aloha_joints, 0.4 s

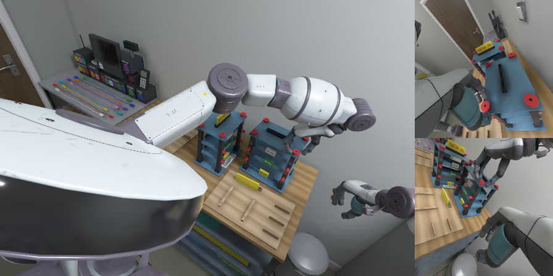R joints 119 59 -111 101 99 -40 -10, 732 -243 197, 1 0 -100, 67 74 1, 31, tips 22 32 153, 33 84 154, 9 83 154. L joints 121 1 -114 54 106 -115 167, 791 -5 273, 0 1 -100, 50 -87 0, 35, tips 22 -30 153, 33 -85 154, 9 -85 154. Torso joints 513. Base. Camera 68 -180 890, 54 51 -67, 72 -69 5
[2.109, 0.013, -1.990, 0.945, 1.857, -2.014, 2.918, 0.29, 0.022, -0.030, 0.153, 0.033, -0.085, 0.154, 0.009, -0.085, 0.154, 2.075, 1.022, -1.935, 1.767, 1.728, -0.704, -0.166, 0.26, 0.022, 0.032, 0.153, 0.033, 0.084, 0.154, 0.009, 0.083, 0.154, 0.513, 0.000, 0.000, 0.000]

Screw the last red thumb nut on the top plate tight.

[2.123, 0.010, -2.029, 0.950, 1.888, -1.990, 2.912, 0.24, 0.022, -0.034, 0.153, 0.033, -0.081, 0.154, 0.009, -0.081, 0.154, 2.076, 1.023, -1.935, 1.768, 1.727, -0.704, -0.165, 0.26, 0.022, 0.032, 0.153, 0.033, 0.083, 0.154, 0.009, 0.083, 0.154, 0.513, 0.000, 0.000, 0.000]
